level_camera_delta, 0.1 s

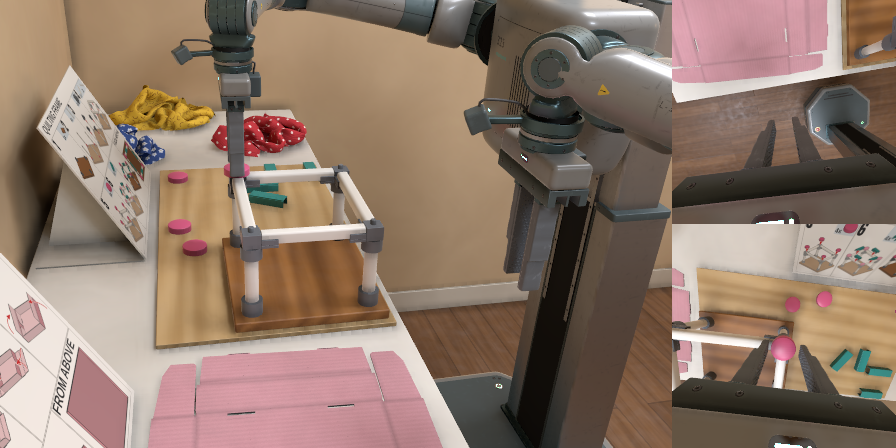R -160 448 1126, 0 100 0, -19 0 98, 56. L 247 419 723, 0 100 0, -20 0 98, 31. Base. Camera 640, 2 45 89, 100 -4 0

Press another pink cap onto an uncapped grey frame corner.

R461476500 L500500500 B500500500
